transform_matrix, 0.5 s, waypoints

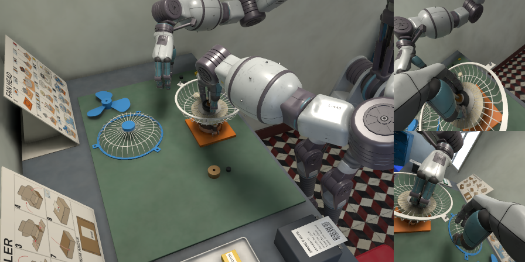R 657 -270 158, 10 17 -98, 55 81 20, 28, tips 21 34 153, 33 82 154, 9 83 154. L 554 -125 132, 0 0 -100, 15 99 0, 42, tips 22 -25 153, 34 -87 154, 9 -88 154. Base. Camera 943 701 844, -28 -68 -68, -92 40 -2
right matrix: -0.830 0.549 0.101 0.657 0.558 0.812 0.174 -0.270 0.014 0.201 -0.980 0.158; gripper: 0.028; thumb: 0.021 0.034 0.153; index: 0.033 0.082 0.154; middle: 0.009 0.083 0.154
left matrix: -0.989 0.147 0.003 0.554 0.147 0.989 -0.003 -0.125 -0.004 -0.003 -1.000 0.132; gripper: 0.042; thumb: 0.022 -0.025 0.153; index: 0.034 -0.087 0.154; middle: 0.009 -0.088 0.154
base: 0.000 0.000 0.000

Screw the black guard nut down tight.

right matrix: -0.830 0.549 0.101 0.657 0.558 0.811 0.175 -0.270 0.014 0.202 -0.979 0.159; thumb: 0.022 0.035 0.153
left matrix: -0.449 0.893 0.001 0.554 0.893 0.449 -0.003 -0.126 -0.003 -0.001 -1.000 0.133; gripper: 0.028; thumb: 0.023 -0.043 0.150; index: 0.033 -0.078 0.153; middle: 0.008 -0.080 0.152
